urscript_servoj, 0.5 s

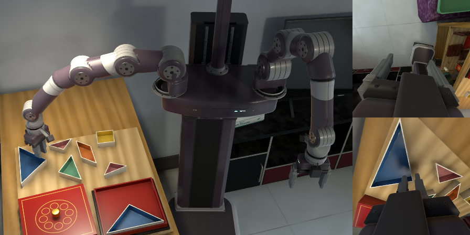R joints 86 84 8 46 0 42 33, 96 -712 72, 0 0 -100, -87 49 0, 22. L joints 14 28 22 104 0 26 -14, 418 276 261, 0 0 -100, 0 -100 0, 94. Torso joints 875. Base. Camera 1481 -241 1485, -75 4 -66, 2 100 4
servoj([1.5041, 1.4659, 0.1401, 0.8040, 0.0019, 0.7260, 0.5830]) # right
rq_move(196) # right
servoj([0.2426, 0.4913, 0.3870, 1.8142, 0.0022, 0.4503, -0.2445]) # left
rq_move(0) # left
set_torso([0.875])
set_base([0.000, 0.000, 0.0000])

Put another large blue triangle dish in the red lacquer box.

servoj([1.5019, 1.6032, 0.0973, 0.6897, 0.0013, 0.7470, 0.5859]) # right
set_base([0.000, 0.000, 0.0002])
